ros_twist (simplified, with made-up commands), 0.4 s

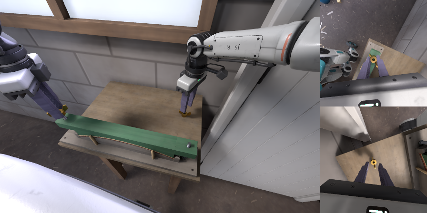R 531 34 62, 0 0 -100, -92 38 0, 37. L 293 425 151, 0 0 -100, 80 61 0, 23. Base. Head 18 48. Camera 145 25 472, 63 21 -74, 32 -95 0

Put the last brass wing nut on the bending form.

right_twist: {linear: {x: -0.002, y: -0.001, z: -0.101}, angular: {x: -0.02, y: -0.01, z: 0.00}}
right_gripper: {position: 0.037}
left_twist: {linear: {x: 0.000, y: 0.000, z: -0.035}, angular: {x: 0.00, y: 0.00, z: 0.00}}
left_gripper: {position: 0.000}
cmd_vel: {linear: {x: 0.000, y: 0.000}, angular: {z: 0.000}}
head: {pan: 0.00, tilt: 0.00}
